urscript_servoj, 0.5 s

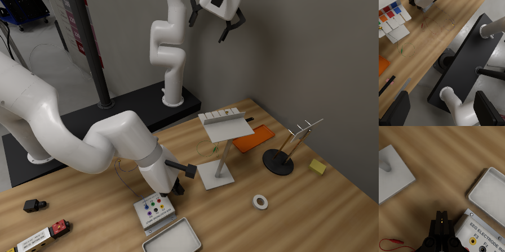R joints -20 21 50 120 -40 17 24, 584 -21 71, 44 29 -85, 57 -82 2, 1. L joints 40 -27 -26 94 12 106 -33, 357 232 409, -5 -39 -92, -80 -54 28, 89. Camera 790 -192 634, -50 47 -73, 61 79 9
servoj([-0.3508, 0.3708, 0.8789, 2.0942, -0.6984, 0.3023, 0.4197]) # right
rq_move(253) # right
servoj([0.7050, -0.4635, -0.4467, 1.6367, 0.2130, 1.8570, -0.5706]) # left
rq_move(0) # left

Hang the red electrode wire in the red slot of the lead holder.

servoj([-0.0221, 0.0517, 0.6825, 2.1855, -1.1440, 0.3406, 1.2519]) # right
rq_move(255) # right
